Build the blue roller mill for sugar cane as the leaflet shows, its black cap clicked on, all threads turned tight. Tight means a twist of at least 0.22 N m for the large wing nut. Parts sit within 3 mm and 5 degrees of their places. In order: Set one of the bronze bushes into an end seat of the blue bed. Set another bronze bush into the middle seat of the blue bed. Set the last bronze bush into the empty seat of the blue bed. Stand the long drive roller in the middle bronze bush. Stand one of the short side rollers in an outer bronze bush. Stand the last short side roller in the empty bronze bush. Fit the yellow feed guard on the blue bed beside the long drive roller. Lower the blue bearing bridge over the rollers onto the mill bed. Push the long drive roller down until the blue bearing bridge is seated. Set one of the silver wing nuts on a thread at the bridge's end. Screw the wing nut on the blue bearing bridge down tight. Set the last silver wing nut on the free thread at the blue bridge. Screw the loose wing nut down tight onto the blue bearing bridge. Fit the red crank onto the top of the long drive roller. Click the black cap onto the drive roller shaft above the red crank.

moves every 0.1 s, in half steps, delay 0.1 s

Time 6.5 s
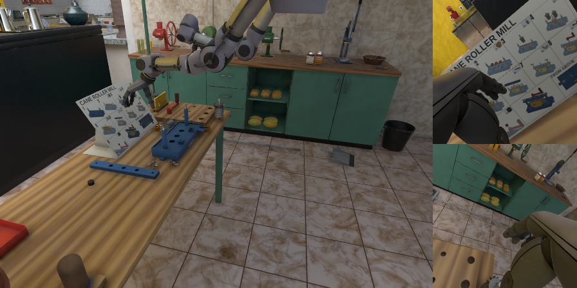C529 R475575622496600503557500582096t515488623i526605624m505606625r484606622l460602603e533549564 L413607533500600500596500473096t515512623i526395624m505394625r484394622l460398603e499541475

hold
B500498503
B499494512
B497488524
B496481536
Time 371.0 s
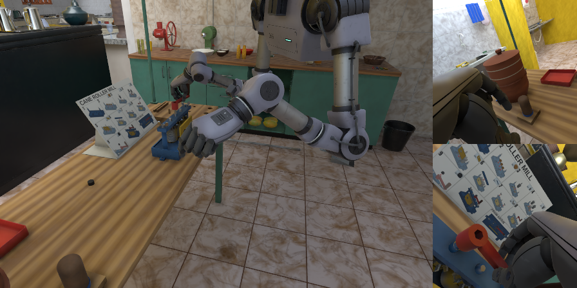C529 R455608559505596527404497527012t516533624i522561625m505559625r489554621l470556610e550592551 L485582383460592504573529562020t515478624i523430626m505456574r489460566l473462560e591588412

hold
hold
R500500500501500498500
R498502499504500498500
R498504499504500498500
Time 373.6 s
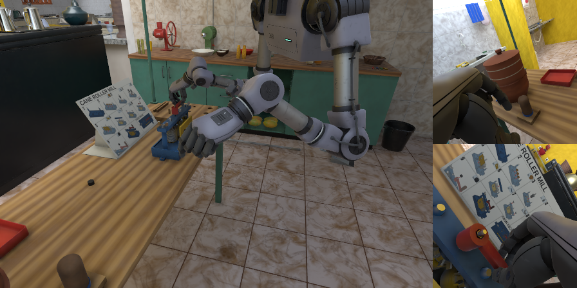C529 R452614559500596530400498506012t515533624i522561625m505559625r489553621l470556610e552591559 L485582383460592504573529562020t515478624i523430626m505456574r489460566l473462560e591588412

hold
hold
hold
R497500501500498500500
R497500501500496500500
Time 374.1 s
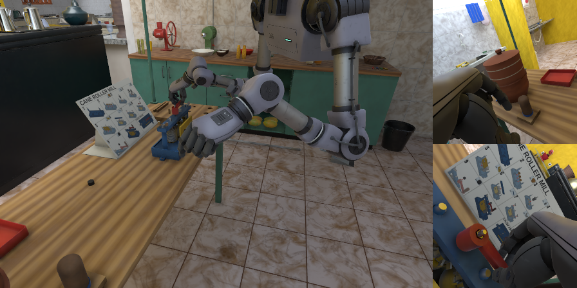C529 R452614560499596530400498504012t515533625i522561625m505559625r489554621l470556610e552591560 L485582383460592504573529562020t515478624i523430626m505456574r489460566l473462560e591588412

hold
hold
hold
hold
R503500499500508500500
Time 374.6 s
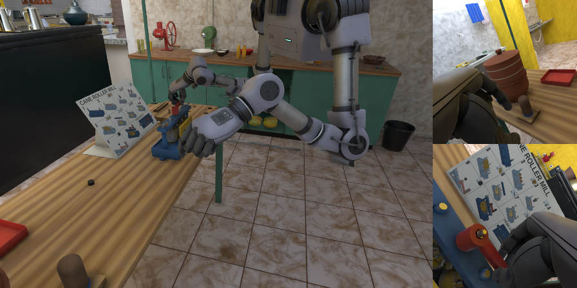C529 R452614560499596529400498503012t515533625i522561625m505559625r489554621l470556610e552591560 L485582383460592504573529562020t515478624i523430626m505456574r489460566l473462560e591588412

R506500499500516500500
R508500498502518501500t502531487r500496498
R508500498502514501500t501524491i499489496m500488493r500497499
R504500500500508500500t500508498i500496499m500495498r500499500
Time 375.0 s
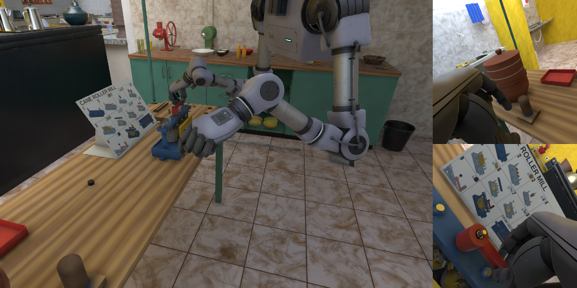C529 R453614559501595530401497512012t515533625i522561625m505559625r489554621l470556610e553592556 L485582383460592504573529562020t515478624i523430626m505456574r489460566l473462560e591588412

R500500500t500499500i500501500m500501500r500501500
Rl500501500
Ri500501500m500501500r500502500l500502500
Rt500500499i500501500m500501500r500502500
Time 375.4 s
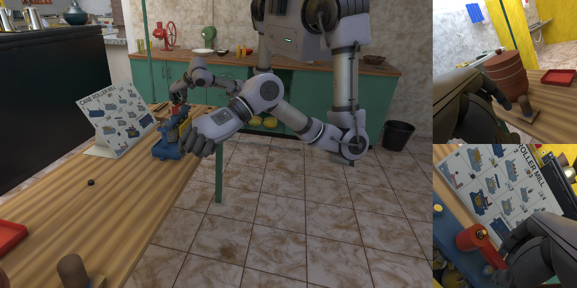C529 R453614559502596529401498515017t515530625i522562625m505561625r489555621l470557610e552592555 L485582383460592504573529562020t515478624i523430626m505456574r489460566l473462560e591588412

Rt500498500i500503500m500503500r500504500l499504500
Rt500493500i501507500m500507500r499509500l498508500
Rt500493500i501508500m500507500
Rt500496500i500505500r499509500l499507500
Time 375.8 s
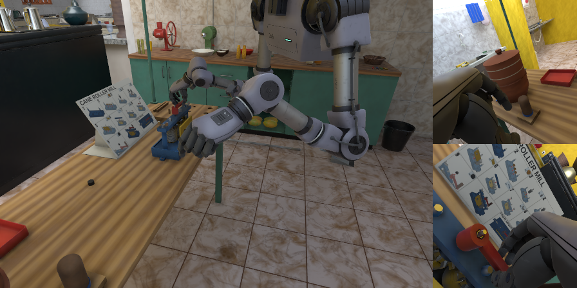C529 R453614559502596529401498515025t515527625i522567625m505565625r488561621l469563610e552592555 L485582383460592504573529562020t515478624i523430626m505456574r489460566l473462560e591588412

Ri500501500r499507500l499506500
Ri500498500
hold
Ri500499500
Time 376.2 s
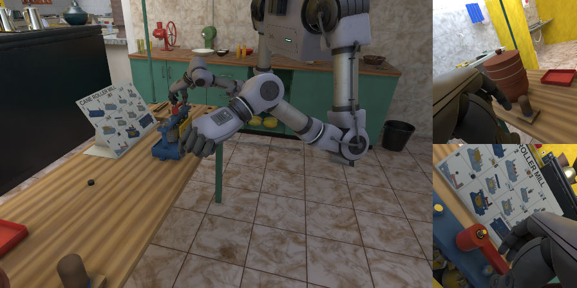C529 R453614559502596529401498515030t515524625i522569625m505568625r487569621l467570610e552592555 L485582383460592504573529562020t515478624i523430626m505456574r489460566l473462560e591588412

R500498500
hold
hold
hold
R500498500 L522514488503490499500t500502500i500497500
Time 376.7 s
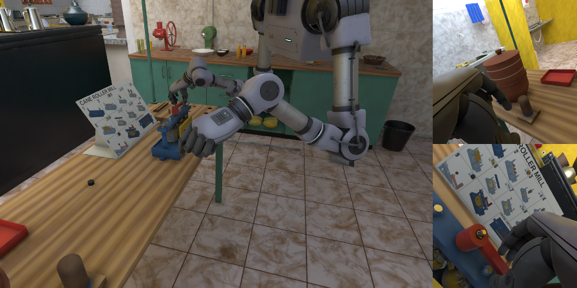C529 R453613559502596529401498515030t515524625i522569625m505568625r487569621l467570610e552592555 L485582383460592504573529562020t515478624i523430626m505456574r489460566l473462560e591588412

R500490500 L547530475506480502500
R501470498 L568546463509472501500
R499448494498498503500 L578554455509466501500
R489436484490496512500 L582556453509464501500
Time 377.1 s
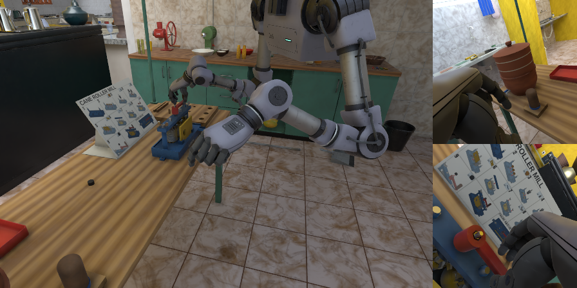C529 R453608559501596529401497514030t515524625i522569625m505569625r487569621l467570610e550592555 L498591376459591501559526576023t515480624i523427626m505456574r489460566l473462560e609580404

R483436475482492522500 L584556454511462502500
R479440466477490526500 L587558453511462502500
R478444464475490529500 L585558452510462504500
R476446463475490529500 L582556453510462504500
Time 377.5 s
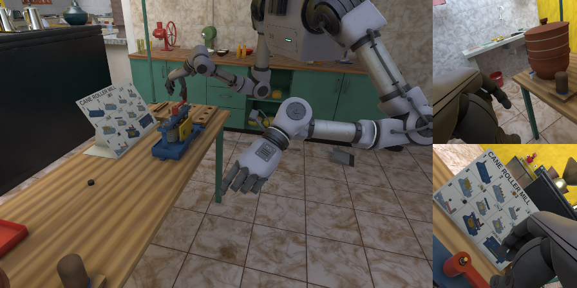C529 R449596553486598516402484510030t515524625i522569625m505569625r487569621l467570610e549592557 L513601367458591497540521589023t515480624i523427626m505456574r489460566l473462560e627562392

R478446464473490528500 L584556454510462504500
R476446466473490528500 L581554454510464504500
R476448466473490528500 L572548458508468505500
R475450465473490528500 L556538467507474504500
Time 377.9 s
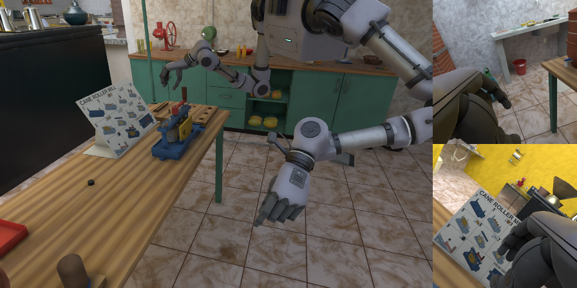C529 R443585545466594496406466508030t515524625i522569625m505569625r487569621l467570610e550591562 L530612357457590491515517597023t515480624i523427626m505456574r489460566l473462560e633548384

R475448465472488525500 L541528476506480502500
R475450468472488525500 L521514490
R475448465471490527500 L508506495500496500500
R476452466472490525500
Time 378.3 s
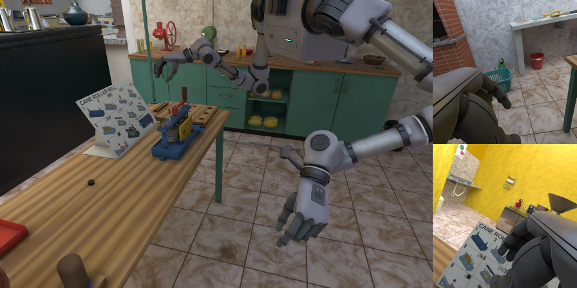C529 R437574537451583475413451509030t515524625i522569625m505569625r487569621l467570610e549590566 L537617353456589489503514599023t515480624i523427626m505456574r489460566l473462560e634545383

R476454466472490522500
R479462473477492518500
R486472481484494514500
R492486490490498508500
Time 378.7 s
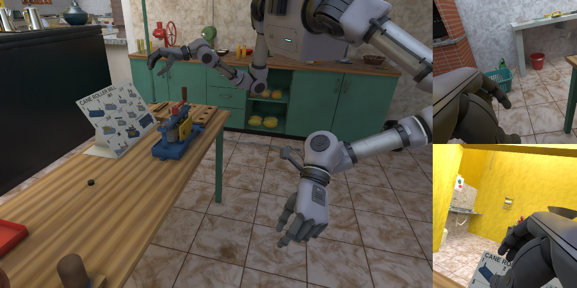C529 R432564530441569457421440513030t515524625i522569625m505569625r487569621l467570610e546590566 L537617353456589489503514599023t515480624i523427626m505456574r489460566l473462560e634546384

R498496496
hold
hold
hold
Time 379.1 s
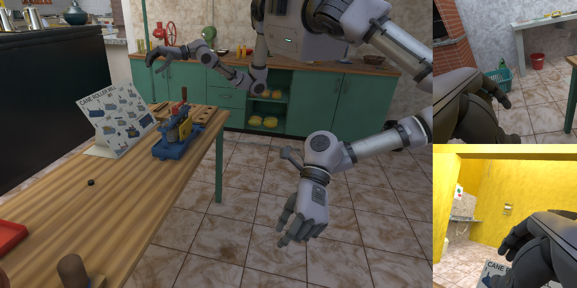C529 R432563529440567456422439515030t515524625i522569625m505569625r487569621l467570610e546590565 L537617353456589489503514599023t515480624i523427626m505456574r489460566l473462560e634546384

B500501497
B499502491
B498504483
B497505476
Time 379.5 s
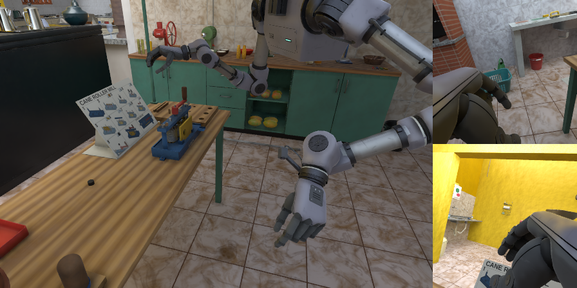C529 R434563533439567458422439517030t515524625i522569625m505569625r487569621l467570610e549590565 L533617353456589490506514599023t515480624i523427626m505456574r489460566l473462560e632546382

B496507469
B495508463
B494510457
B494511451
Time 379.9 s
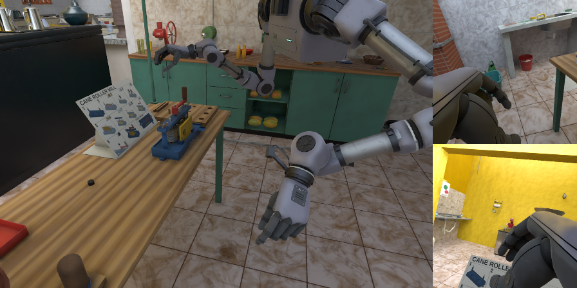C529 R441563543435567464424439524030t515524625i522569625m505569625r487569621l467570610e559590564 L523617355455589494516514598023t515480624i523427626m505456574r489460566l473462560e623546374

R500500500 B493513444
B493514439
B492515435
B491516431
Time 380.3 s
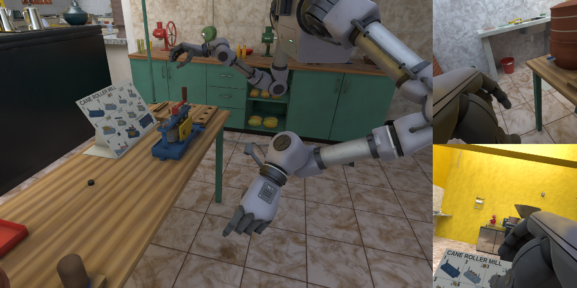C529 R456563561430567476430440537030t515524625i522569625m505569625r487569621l467570610e576590561 L504617361455589502532514594023t515480624i523427626m505456574r489460566l473462560e606546362

B491517427
B491519421
B491520418
B490520416
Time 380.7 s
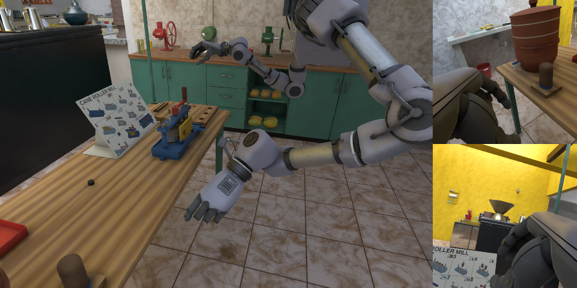C529 R483563580426567494441440554030t515524625i522569625m505569625r487569621l467570610e597590552 L479617375457589513555514582023t515480624i523427626m505456574r489460566l473462560e581546351

B490520415
B490520412
B490520411
B490521411
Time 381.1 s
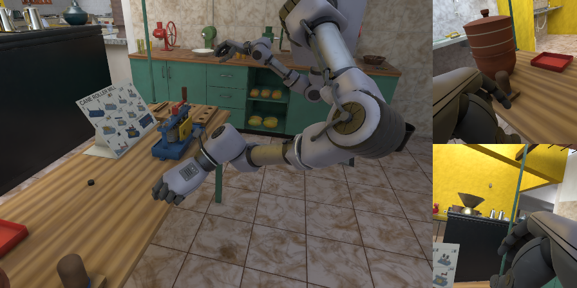C529 R510563592426567511455440565030t515524625i522569625m505569625r487569621l467570610e617590537 L461617392461589522572514568023t515480624i523427626m505456574r489460566l473462560e552546346

B490521413
B490521412
B490520413
B490520414
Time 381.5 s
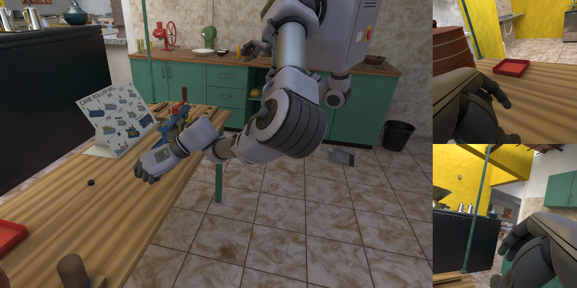C529 R542563597431567529472440575030t515524625i522569625m505569625r487569621l467570610e632590517 L445617416468589531586514548023t515480624i523427626m505456574r489460566l473462560e522546349

B490519417
B490518421
B491517425
B492517429
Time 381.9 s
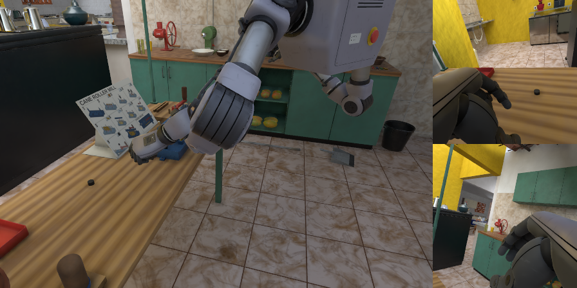C529 R576563593441567545492440579030t515524625i522569625m505569625r487569621l467570610e642590496 L436617444477589539596514524023t515480624i523427626m505456574r489460566l473462560e496546358

B492516432
B492515437
B493513442
B494512448
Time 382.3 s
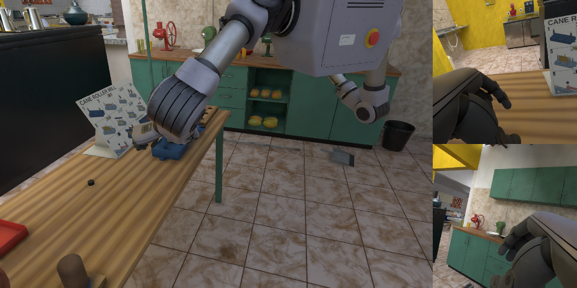C529 R596563587449567554505440579030t515524625i522569625m505569625r487569621l467570610e646590478 L434617461483589542599514509023t515480624i523427626m505456574r489460566l473462560e476546369

B494510455
B495509462
B496507468
B497506474
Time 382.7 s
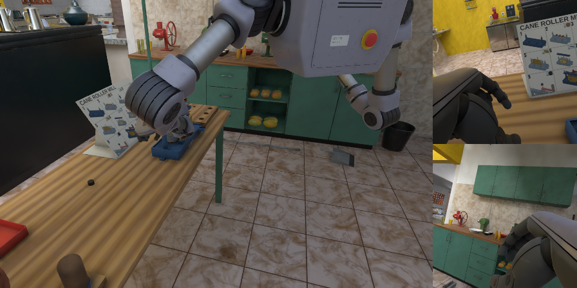C529 R610563580456567560514440578030t515524625i522569625m505569625r487569621l467570610e647590466 L434617475488589543599514497023t515480624i523427626m505456574r489460566l473462560e466546378

B498504481
B498503489
B499501495
hold
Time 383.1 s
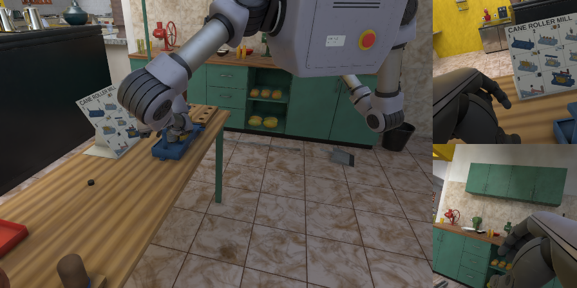C529 R614563578458567562518439578030t515524625i522569625m505569625r487569621l467570610e646590462 L435617479490589544599514493023t515480624i523427626m505456574r489460566l473462560e462546381

hold
hold
hold
L477512488499490497500
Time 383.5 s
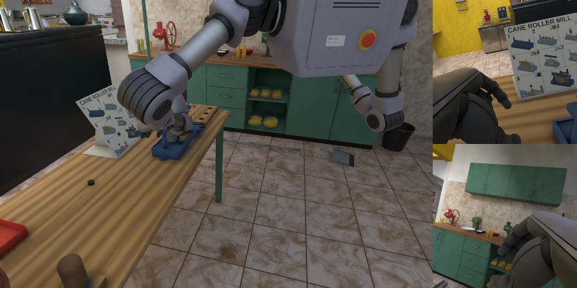C529 R615563578458567562517439578030t515524625i522569625m505569625r487569621l467570610e646590462 L435617479490589544599514493023t515480624i523427626m505456574r489460566l473462560e462546381

L453528473502478494500
L432538462500470493500
L423544456501466491500
L417546455501464491500
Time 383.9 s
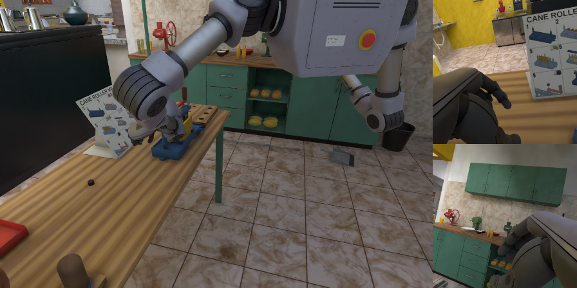C529 R615563578458567562517439578030t515524625i522569625m505569625r487569621l467570610e646590462 L422624472487590542599509513023t515480624i523427626m505456574r489460566l473462560e459544384

L418546453501464491500
L417546452501462491500
L417546452501462491500
L418546453501462491500
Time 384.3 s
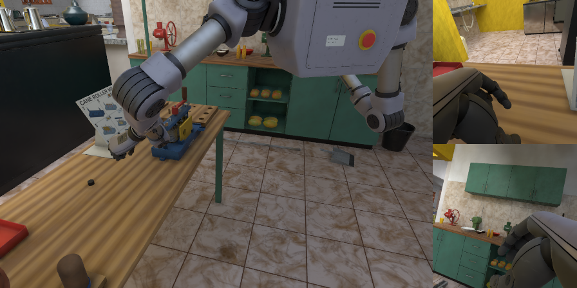C529 R615563578458567562517439578030t515524625i522569625m505569625r487569621l467570610e646590462 L405634462482590540593502538023t515480624i523427626m505456574r489460566l473462560e458548387

L417548452504462490500
L419546456504464490500
L423542456503466492500
L442532468500472496500
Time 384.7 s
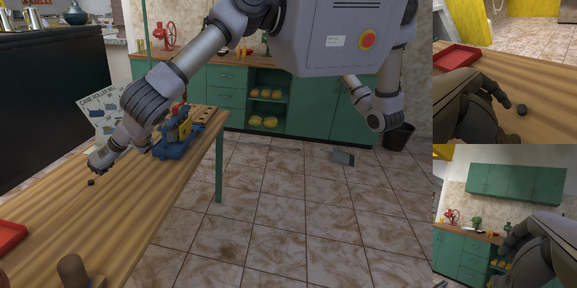C529 R615563578458567562518439578030t515524625i522569625m505569625r487569621l467570610e646590462 L388643453478590537580495560023t515480624i523427626m505456574r489460566l473462560e459555394

L458524476502480497500
L479512489501490498500
hold
hold
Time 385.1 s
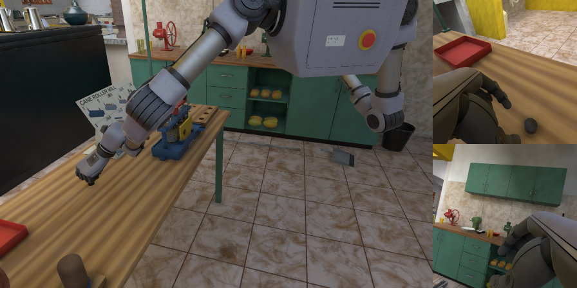C529 R615563578458567562518439578030t515524625i522569625m505569625r487569621l467570610e646590462 L382646449477590536573492567023t515480624i523427626m505456574r489460566l473462560e459559398

hold
L492510509499490502500
L484520518499478502500
L480528528500472500500
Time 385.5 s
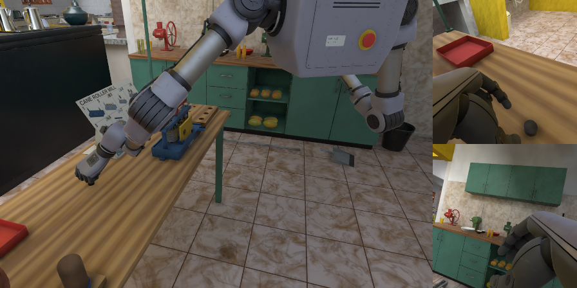C529 R615564578458567562518440578030t515524625i522569625m505569625r487569621l467570610e646590462 L380648451474590533568493573023t515480624i523427626m505456574r489460566l473462560e461564403

L480528528500470500500
L483530520499476502500
L488530516499482502500
L495532508
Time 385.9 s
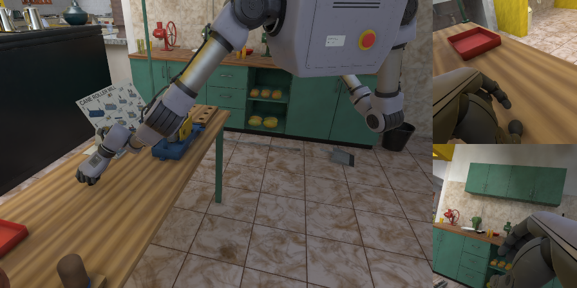C529 R615563578458567562518439578030t515524625i522569625m505569625r487569621l467570610e646590462 L376656456468590528554493584023t515480624i523427626m505456574r489460566l473462560e464573419

L498532503
L501520498
hold
hold
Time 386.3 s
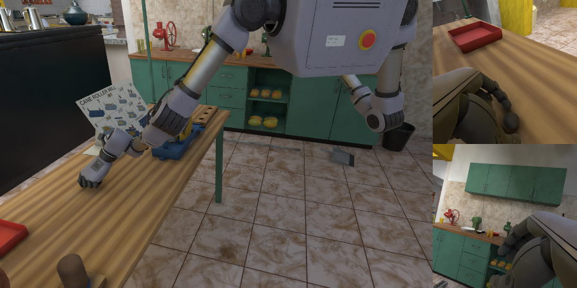C529 R615563578458567562518439578030t515524625i522569625m505569625r487569621l467570610e646590462 L377659456468590528554493584023t515480624i523427626m505456574r489460566l473462560e466575424

Lt500498500i500502500
Lt500494500i500505500
hold
Lt500495500i500505500
Lt500496500i500505500
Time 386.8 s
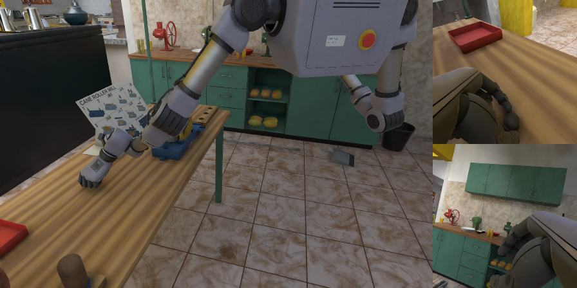C529 R615563578458567562517439578030t515524625i522569625m505569625r487569621l467570610e646590462 L377659456468590528554493584015t515474624i522432626m505456574r489460566l473462560e466575424

Lt500496500i500505500
Lt500496500i500505500
Lt500496500i500505500
Lt500497499i500504499
Lt501491497i499510496m500500498r500499498l500500498
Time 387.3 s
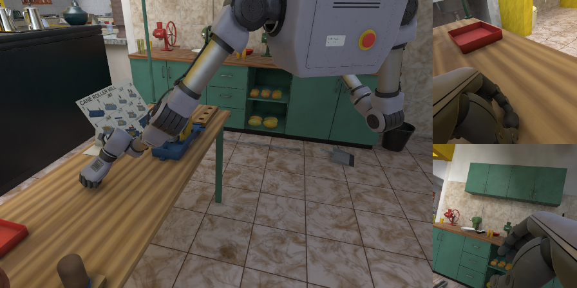C529 R615563578458567562517439578030t515524625i522569625m505569625r487569621l467570610e646590462 L377659456468590528554494584010t515471625i522436626m505456574r489460566l473462560e466575424

Lt502484495i499515494m500500497r500500497
Lt502483495i499516494m500500497l500500497
Lt503483495m500500497r500500497
Lt503486496i499512496m500500497r500500497l500500498
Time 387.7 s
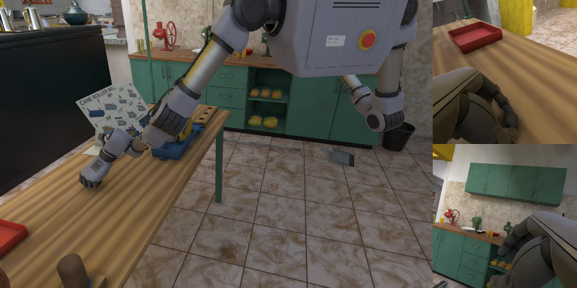C529 R615563578458567562517439578030t515524625i522569625m505569625r487569621l467570610e646590462 L377659456468590528554494584008t514470624i522438625m505456571r489460564l473462557e466575424

Lt503491498i499507498m500500497l500500498
Lt503493499i500506499m500500497r500500497l500500498
Lm500500497l500500498
Lm500500497r500499497l500499498
